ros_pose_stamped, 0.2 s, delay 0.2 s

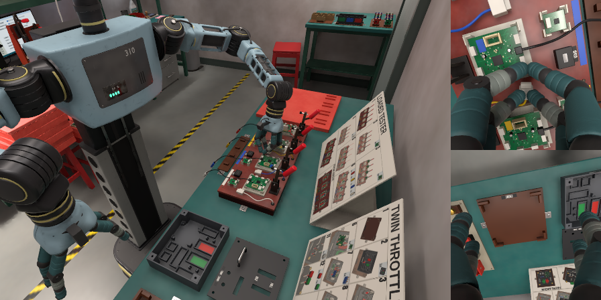R 418 -359 258, 0 0 -100, 0 100 0, 112, tips 19 -66 131, 19 66 131, -19 66 131, -19 -66 131. L 438 287 75, -2 -27 -96, -100 10 0, 0, tips 19 8 130, 19 -5 131, -19 -8 131, -19 9 131. Base. Camera 787 -400 707, -48 60 -64, 81 59 -5
right_pose: {position: {x: 0.4176, y: -0.3592, z: 0.2578}, orientation: {x: 0.000, y: -1.000, z: 0.000, w: 0.001}}
right_gripper: {position: 0.1117}
right_thumb: {thumb_x: 0.0186, thumb_y: -0.0658, thumb_z: 0.1312}
right_index: {index_x: 0.0186, index_y: 0.0657, index_z: 0.1312}
right_middle: {middle_x: -0.0186, middle_y: 0.0657, middle_z: 0.1312}
right_ring: {ring_x: -0.0186, ring_y: -0.0657, ring_z: 0.1312}
left_pose: {position: {x: 0.4380, y: 0.2868, z: 0.0746}, orientation: {x: 0.665, y: -0.734, z: 0.093, w: 0.100}}
left_gripper: {position: 0.0000}
left_thumb: {thumb_x: 0.0186, thumb_y: 0.0082, thumb_z: 0.1304}
left_index: {index_x: 0.0186, index_y: -0.0049, index_z: 0.1306}
left_middle: {middle_x: -0.0186, middle_y: -0.0078, middle_z: 0.1311}
left_ring: {ring_x: -0.0186, ring_y: 0.0089, ring_z: 0.1314}
base: {forward: 0.0000, left: 0.0000, turn_left: 0.000}

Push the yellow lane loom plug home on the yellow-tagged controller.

left_pose: {position: {x: 0.4452, y: 0.2874, z: 0.0738}, orientation: {x: 0.783, y: -0.602, z: 0.127, w: 0.094}}
left_gripper: {position: 0.0005}
left_thumb: {thumb_x: 0.0186, thumb_y: 0.0063, thumb_z: 0.1297}
left_index: {index_x: 0.0186, index_y: -0.0006, index_z: 0.1281}
left_middle: {middle_x: -0.0186, middle_y: -0.0027, middle_z: 0.1289}
left_ring: {ring_x: -0.0186, ring_y: 0.0038, ring_z: 0.1294}
